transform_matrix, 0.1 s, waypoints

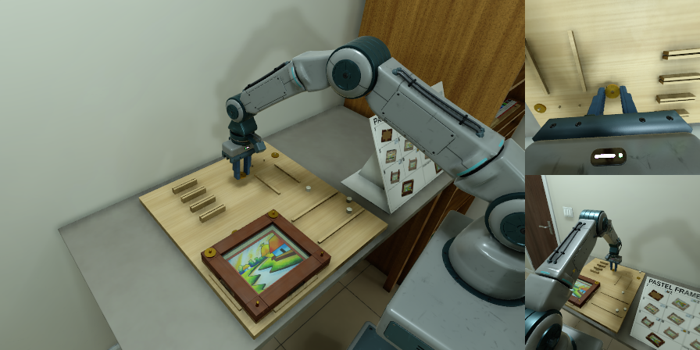R 708 27 72, 0 1 -100, 13 99 1, 27. Base. Camera 140 612 731, 49 -60 -63, -75 -66 4
matrix: -0.992 0.129 0.000 0.708 0.129 0.992 0.007 0.027 0.001 0.007 -1.000 0.072; gripper: 0.027
base: 0.000 0.000 0.000

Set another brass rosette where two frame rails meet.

matrix: -0.992 0.130 0.004 0.622 0.130 0.992 -0.004 0.107 -0.004 -0.004 -1.000 0.085; gripper: 0.001
